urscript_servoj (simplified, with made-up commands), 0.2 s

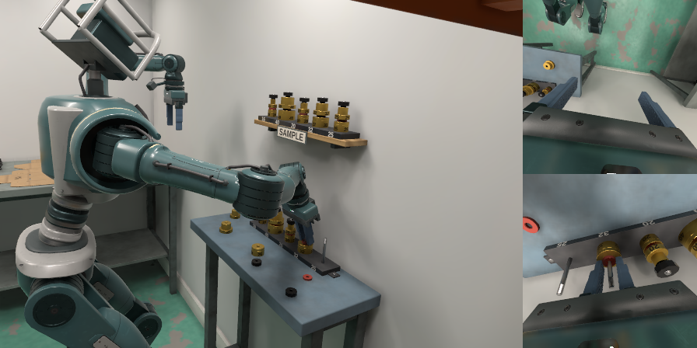R joints 79 50 -89 98 -113 70 -131, 543 -234 55, 34 2 -94, -7 100 0, 24. L joints -3 123 31 123 132 -91 44, 303 286 313, 0 0 -100, 0 100 0, 110. Torso joints 350. Base. Camera -48 -1029 494, 46 85 -25, 88 -47 6
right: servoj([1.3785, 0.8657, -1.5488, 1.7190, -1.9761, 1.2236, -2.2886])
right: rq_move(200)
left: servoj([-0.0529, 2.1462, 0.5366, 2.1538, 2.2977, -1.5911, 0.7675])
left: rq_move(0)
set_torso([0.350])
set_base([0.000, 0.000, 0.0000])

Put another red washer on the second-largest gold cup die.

right: rq_move(168)
set_base([0.000, 0.000, 0.0002])
